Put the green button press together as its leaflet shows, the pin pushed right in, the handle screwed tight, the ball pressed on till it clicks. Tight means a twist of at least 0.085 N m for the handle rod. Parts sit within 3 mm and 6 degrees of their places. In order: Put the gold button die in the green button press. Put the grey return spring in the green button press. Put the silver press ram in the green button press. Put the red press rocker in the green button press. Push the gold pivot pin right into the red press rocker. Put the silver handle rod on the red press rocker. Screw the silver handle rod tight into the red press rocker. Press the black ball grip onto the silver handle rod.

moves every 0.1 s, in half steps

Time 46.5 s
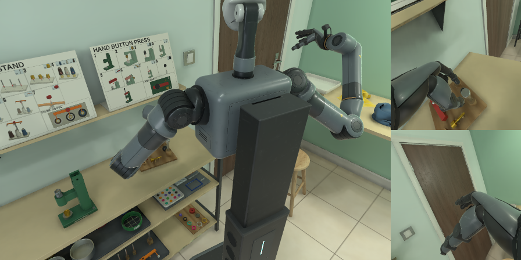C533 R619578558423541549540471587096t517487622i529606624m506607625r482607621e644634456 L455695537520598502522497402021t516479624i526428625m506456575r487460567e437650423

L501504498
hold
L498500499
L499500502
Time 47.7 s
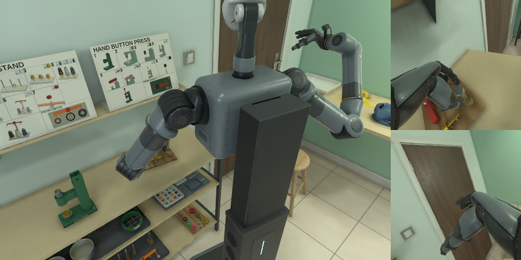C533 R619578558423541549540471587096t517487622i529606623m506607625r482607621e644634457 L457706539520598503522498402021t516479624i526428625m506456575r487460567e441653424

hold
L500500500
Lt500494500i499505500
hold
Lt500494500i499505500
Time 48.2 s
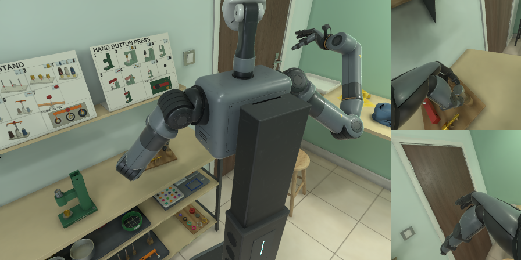C533 R619578558423541549540471587096t517487622i529606623m506607625r482607621e644634457 L457707539520598503522498402015t516475624i525432625m506456575r487460567e441653424

Lt500495500i499506500
Lt501500500i500502500
Lt501495498i500506498m500500499r500500499
Lt501490497i499510496m500500497r500500497
Lt501486496i499512496
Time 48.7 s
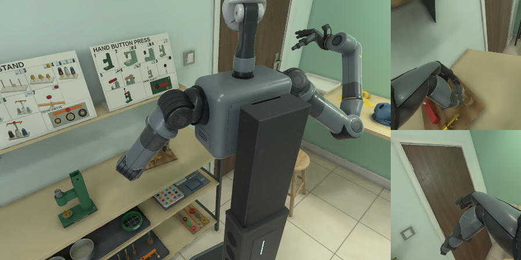C533 R619578558423541549540471587096t517487622i529606623m506607625r482607621e644634457 L457707539520598503522498402012t516474623i525435625m506456574r487460566e441653424

Lm500500497r500500497
Lm500500497r500500497
Lt503488497m500500497r500500497
Li499512496m500500497r500500497
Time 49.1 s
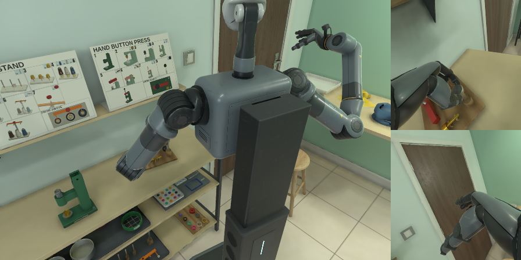C533 R619578558423541549540471587096t517487622i529606623m506607625r482607621e644634457 L457707539520598503522498402011t515472623i525435625m506456570r487460562e441653424

hold
Lm500500497r500499497
hold
hold
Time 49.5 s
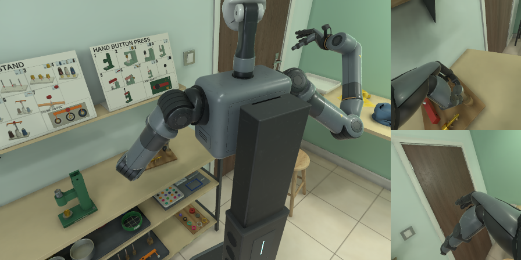C533 R619578558423541549540471587096t517487622i529606623m506607625r482607621e644634457 L457707539520598503522498402011t515473623i525435624m506456566r487459558e441653424

L501498503m500500497r500499498
hold
L500498500
hold
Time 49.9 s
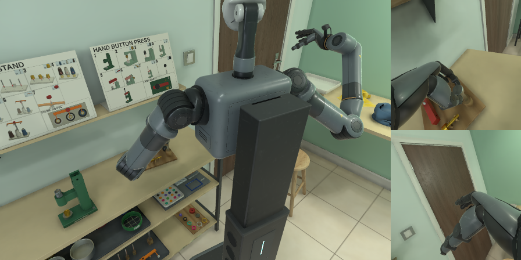C533 R619578558423541549540471587096t517487622i529606623m506607625r482607621e644634457 L457707539520598503522498402011t515473623i525435624m506456564r487458556e442653425

L498496499
L500476500
L501454498
L501444498
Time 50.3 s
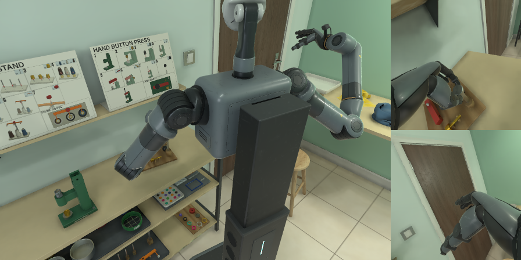C533 R619578558423541549540471587096t517487622i529606623m506607625r482607621e644634457 L457700539520598503522499402011t515473623i525435624m506456564r487458556e440652424

L500438500
L500420500
L499402497
L487398485498496499500e468470499
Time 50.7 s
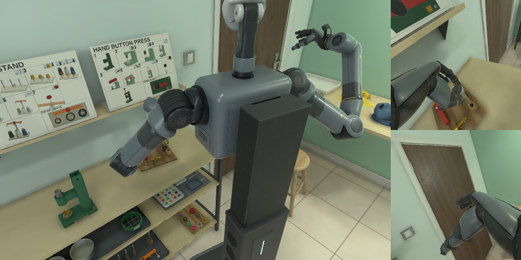C533 R619578558423541549540471587096t517487622i529606624m506607625r482607621e644634457 L457682539520598503522499403011t515473623i525435624m506456564r487458556e436649425

L472404470498492499500
L452424452500488500500
L435444435500484500500
L428454426500482500500
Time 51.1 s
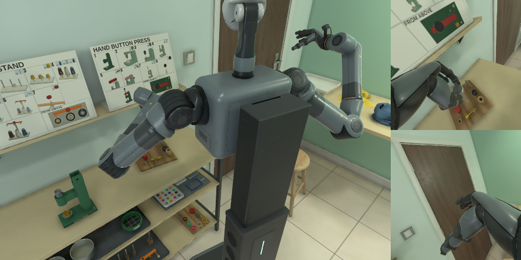C533 R619578558423541549540471587096t517487622i529606623m506607625r482607621e644634456 L445667527520598506532499405011t515473623i525435624m506456564r487458556e430642417

L428460426498482499500t504488497m500499499r500499500
L428464426498482499500
L428468426500480500500
L428470426500480500500
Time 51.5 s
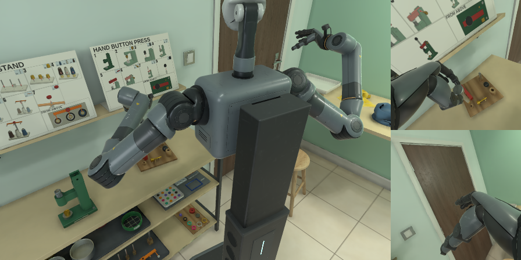C533 R619578558423541549540471587096t517487622i529606623m506607625r482607621e644634457 L430659511519598509546499411012t517473623i525435624m506455563r486457556e430636400

L425474422498480499500
L424478422497482501500
L424482420499482502500
L424484420500480500500
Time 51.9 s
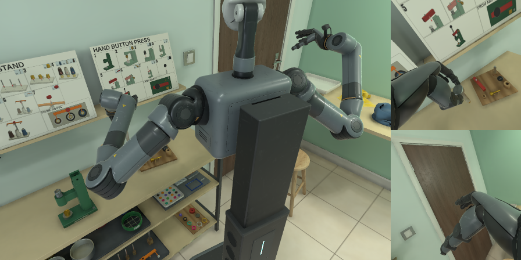C533 R619578558423541549540471587096t517487622i529606623m506607625r482607621e644634457 L414654494517598511558499418012t517473623i525435624m506455563r486457556e434632385

L426488421500480500500
L425490418499480502500
L425490418497480501500
L425488418498480499500
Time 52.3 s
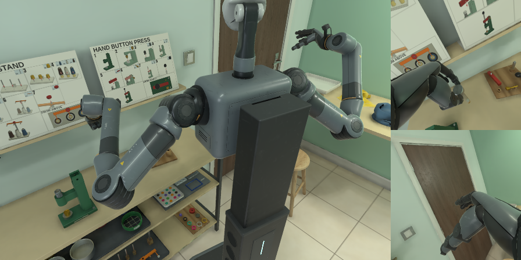C533 R619578558423541549540471587096t517487622i529606623m506607625r482607621e644634457 L398652477515598513569499428012t517473623i525435624m506455563r486457556e442632375

L424488420500480500500
L424490420500480500500
L426490421497482501500
L427488419499482502500
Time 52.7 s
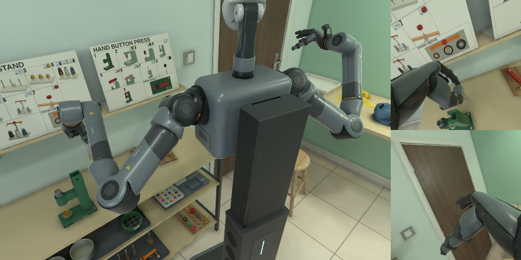C533 R619578558423541549540471587096t517487622i529606624m506607625r482607621e644634457 L382649459513598515578499438012t517473623i525435624m506455563r486457556e447632370

L429488420499480502500
L429496420500480500500
L431506420500480500500
L432526421499480502500
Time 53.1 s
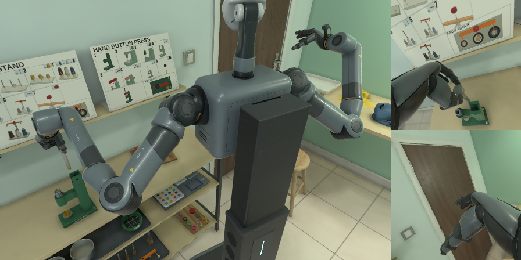C533 R619578558423541549540471587096t517487622i529606623m506607625r482607621e644634456 L366650442511598518587499451012t517473623i525435624m506455563r486457556e449631368

L441544427499480502500
L456558443500484500500
L470560460499488502500
L487538481
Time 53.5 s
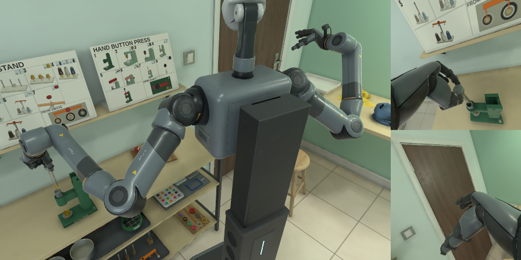C533 R619577558423541549540471587096t517487622i529606624m506607625r482607621e644634457 L358662430509598519592499460012t517473623i525435624m506455563r486457556e452634368

L497512497
hold
hold
hold
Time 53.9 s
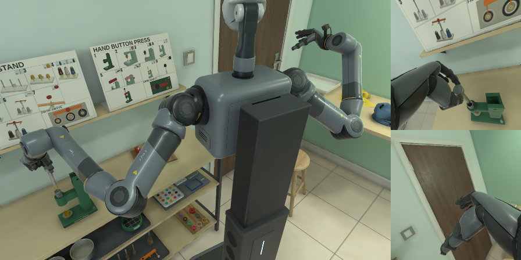C533 R619578558423541549540471587096t517487622i529606623m506607625r482607621e644634456 L357662430508598518592500460012t517473623i525435624m506455563r486457556e452635369

Lt501487497
L500502500498500499500
L500508500
L502512501499500497500e497496497
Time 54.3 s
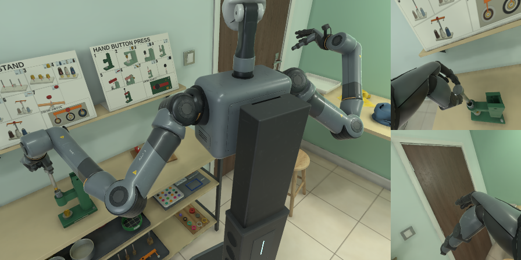C533 R619578558423541549540471587096t517487622i529606623m506607625r482607621e644634456 L357664430509598517592499460011t515473623i525435624m506455563r486457556e452635369

L502512501
L500510500
L500508500
L500506500
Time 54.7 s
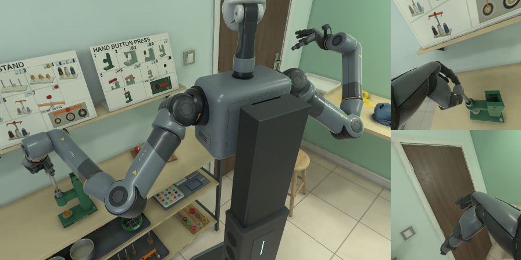C533 R619577558423541549540471587096t517487622i529606623m506607625r482607621e645634457 L358666430509598517592498460011t515473623i525435624m506455563r486457556e452635368

Lt504488497
hold
hold
L500516500
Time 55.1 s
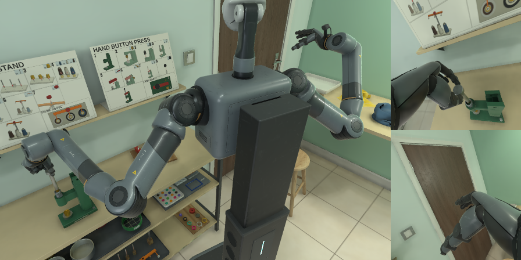C533 R619578558423541549540471587096t517487622i529606623m506607625r482607621e645634457 L357667430509598517592498460012t516473623i525435624m506455563r486457556e452635368

L500532500
L500538500
L500540500
L500548500498500499500
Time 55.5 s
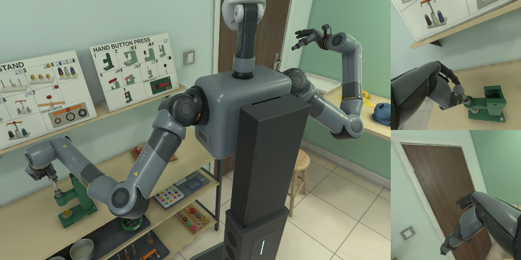C533 R619577558423541549540471587096t517487622i529606623m506607625r482607621e645634457 L357676430510598517592498460012t516473623i525435624m506455563r486457556e454637370

L500556500
L500560500
L501558503
L499542502
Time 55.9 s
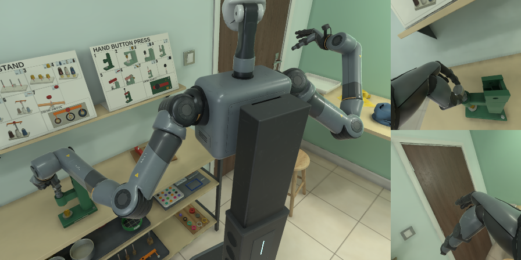C533 R619577558423541549540471587096t517487622i529606624m506607625r482607621e645634457 L358689430510598516592497460012t516473623i525435624m506455563r486457556e455641372

L500526500t502490498i499509498
Lt501497499i500503499
Lt500501500i500499500
Lt500501500i500499500
Lt500502500i500498500
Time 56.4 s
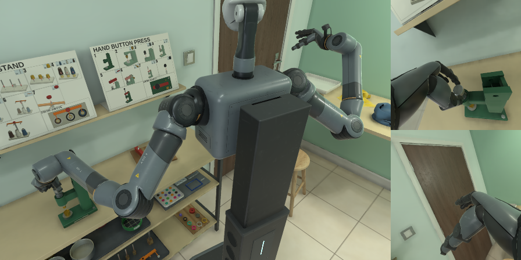C533 R619578558423541549540471587096t517487622i529606624m506607625r482607621e645634457 L357690430510598516592497460015t516475623i525433625m506455563r486457556e455642373

Lt500502500i500498500
Lt500503500i500497500
hold
Li500498500m500501503r500501503
Lt501501500i500498500m500502507r500502506
Lt501501500m500501508r500503507
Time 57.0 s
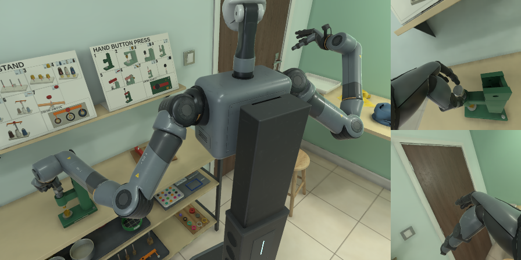C533 R619578558423541549540471587096t517487622i529606624m506607625r482607621e645634457 L357690430510598516592497460019t516478623i526430625m506456566r487458559e455642373

Lm500501507r500501506
Lm500499505r500500504
Lr500500503
Lm500499502
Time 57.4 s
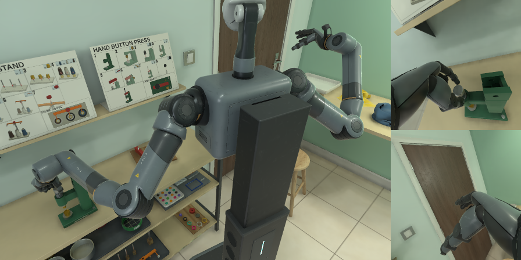C533 R619578558423541549540471587096t517487622i529606624m506607625r482607621e645634457 L357690430510598516592497460020t517478623i526429625m506456574r487460566e455642373

hold
hold
L499478497
L496450494t500498500i500502500
L494424489
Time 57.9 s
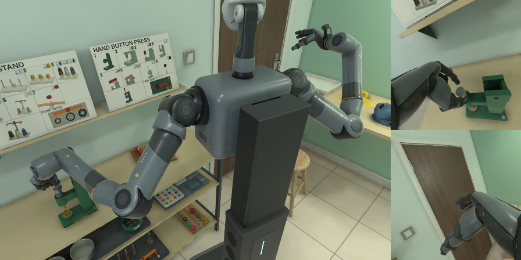C533 R619578558423541549540471587096t517487622i529606624m506607625r482607621e645634457 L357685430510598517592498460020t517478623i526429625m506456574r487460566e455640372

L498410490t500493499i499506499m500500499r500500499
L509414509500510504500t500500501i500501500m500500501r500500501
L525434533500520509500t501496499i500504499m500501500r500500499
L537476554499526513500t500501501i500499501m500500501r500500501
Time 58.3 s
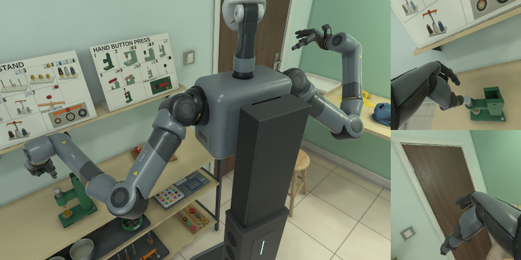C533 R619577558423541549540471587096t517487622i529606623m506607625r482607621e645634457 L359668432507598516589501454015t517475623i525433624m506456575r487460566e453635368

L545510571500530515500
L551530576500532515500
L551534576502534516500t500501500
L551534576502534516500
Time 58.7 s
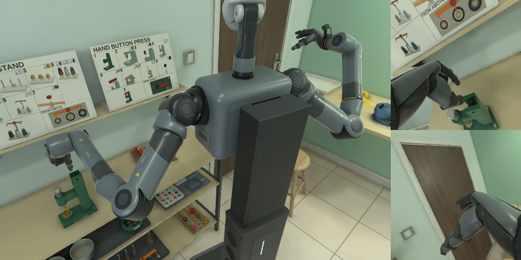C533 R619578558423541549540471587096t517487622i529606624m506607625r482607621e645634457 L369672447499599515574510434015t517475624i525432625m506456575r487460567e456638369

L551532576501532518500e506510505
L551532576501532518500e503508508
L551534576502534516500
L549534575502532516500
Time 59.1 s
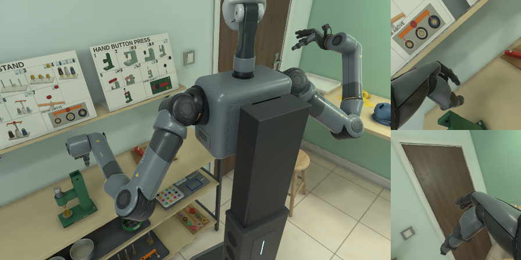C533 R619578558423541549540471587096t517487622i529606623m506607625r482607621e644634456 L380680464490598516554519418016t517476624i525432625m506456575r487460567e457641371

L548534574500532515500
L549534575499532517500
L548534574501532518500
L548534574502534516500
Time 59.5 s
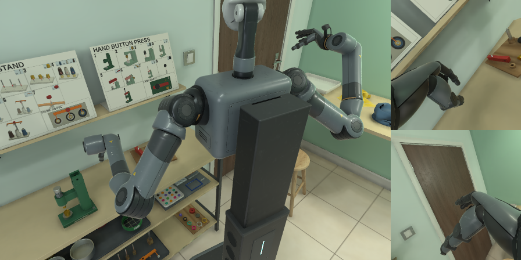C533 R619578558423541549540471587096t517487622i529606623m506607625r482607621e644634456 L390687481482597519529523407016t517476624i525432625m506456575r487460567e455644376

L548534574502534516500
L547536576502532516500
L545536575500532515500
L545536575499532517500
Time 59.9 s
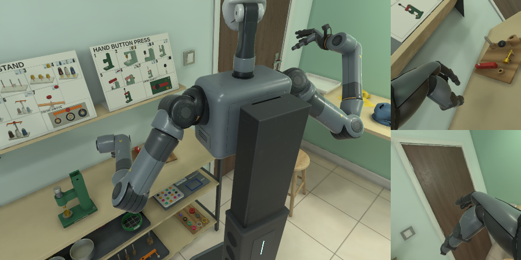C533 R619578558423541549540471587096t517487622i529606623m506607625r482607621e644634456 L400695498476594524502525403016t517476624i525432625m506456575r487460567e449646384

L545536575502532516500
L545536575502534516500
L543534574502534516500e474510556
L543536574501532518500e477510560
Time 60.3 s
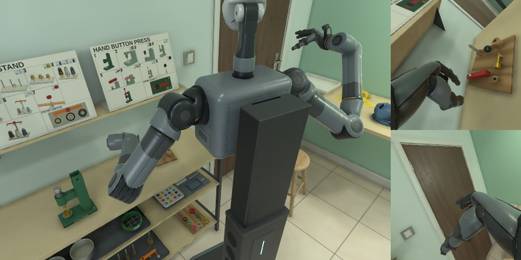C533 R619578558423541549540471587096t517487622i529606623m506607625r482607621e644634457 L409703515471591531474524406016t517476624i525432625m506456575r487460567e443649395

L545536575499532517500e473504565
L543536574500532515500
L541536574501530513500
L526544560500522511500
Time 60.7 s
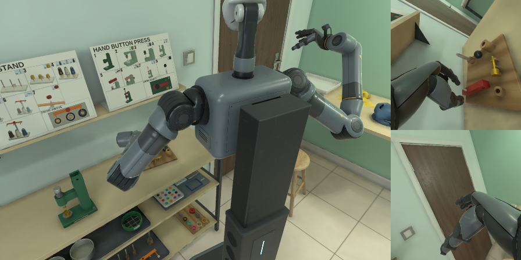C533 R619578558423541549540471587096t517487622i529606623m506607625r482607621e645634457 L419711531468587538450519415016t517476624i525432625m506456575r487460567e438649410

L512548543501514507500
L502532521500508504500
L498510504
L499500497
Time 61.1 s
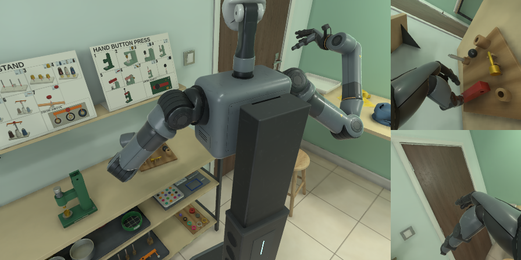C533 R619578558423541549540471587096t517487622i529606623m506607625r482607621e645634457 L420718537468586540444517419016t517476624i525432625m506456575r487460567e436648418

hold
hold
hold
L501502503
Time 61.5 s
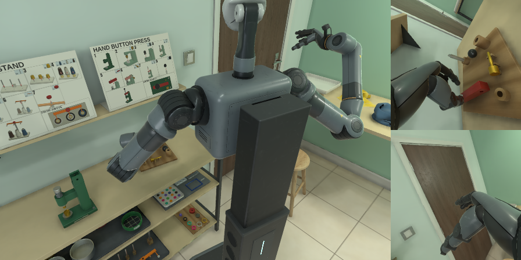C533 R619578558423541549540471587096t517487622i529606623m506607625r482607621e644634457 L420718537468586540444517419016t517476624i525432625m506456575r487460567e436648418

hold
hold
hold
L496520505501500498500
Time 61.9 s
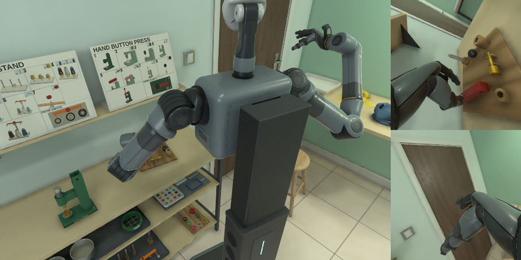C533 R619578558423541549540471587096t517487622i529606623m506607625r482607621e644634457 L420719538468586540444517419016t517476624i525432625m506456575r487460567e436649419

L491538511
L489540515
L491534511
L492524507
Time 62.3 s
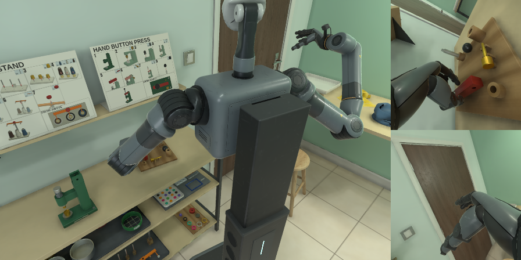C533 R619578558423541549540471587096t517487622i529606623m506607625r482607621e644634457 L418727540469586540444517419016t517476624i525432625m506456575r487460567e435647425

L496514505
L499506502
hold
hold
Lt500497500i500504500
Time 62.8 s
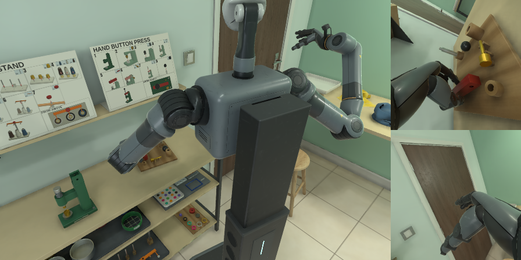C533 R619578558423541549540471587096t517487622i529606624m506607625r482607621e644634457 L418728541469586541444518419016t517476624i525432625m506456575r487460567e435647427

Lt500494500i500506500
L500500500i500506500
Lt500495500i500506500
Lt500496500i500502500
Lt500496499i499506498
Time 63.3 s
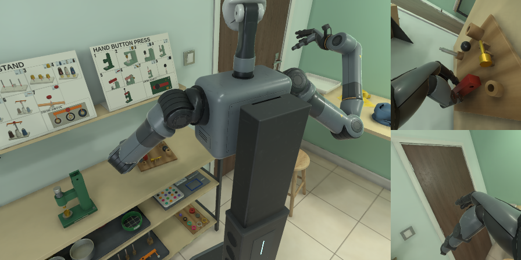C533 R619578558423541549540471587096t517487622i529606624m506607625r482607621e644634457 L418728541469586541444518419007t517470624i525438626m506456575r487460567e435647427

Lt501487496i499515494m500500497r500500497
Lt502479492i498522490
Lt503477492i498523490m500500497r500500497
Li498523490m500500497r500500497
Lm500500497r500500497
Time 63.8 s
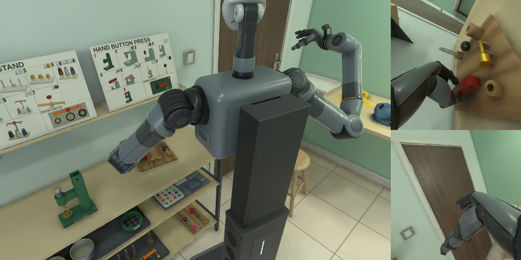C533 R619578558423541549540471587096t517487622i529606623m506607625r482607621e644634457 L418728541469586540444518419005t515469623i525440625m506456571r487460563e435647427

Lm500500497r500500497
Lt505477492m500500497r500500497
hold
Lm500500497r500499497
hold
Lm500500497
Lr500499499
